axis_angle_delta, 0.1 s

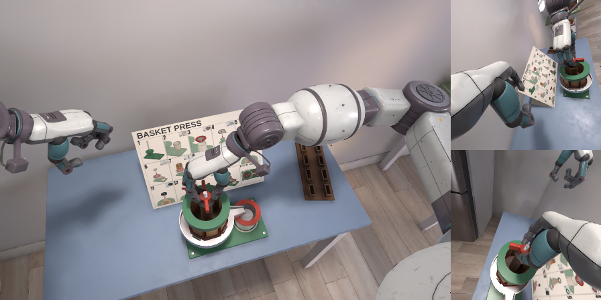R 570 96 289, -16 15 -98, 46 89 6, 20, tips 21 36 153, 30 79 155, 5 74 155. L 728 315 419, -1 -2 -100, -39 92 -1, 23, tips 24 -28 133, 25 -88 135, 8 -54 93. Base. Camera 248 231 1018, 48 -28 -83, -48 -88 3

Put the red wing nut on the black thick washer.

right position: 0.1 -0.1 -0.1; rotation: -0.96 0.26 -0.04 0.2; gripper: 2.3; thumb: 0.0 -0.2 0.0; index: -0.1 0.1 0.0; middle: 0.0 0.2 0.0
left position: 0.0 0.0 0.0; gripper: 2.4; thumb: 0.0 0.0 0.0; index: 0.0 0.0 0.0; middle: 0.0 0.0 0.0
base: 0.0 0.0 0.0
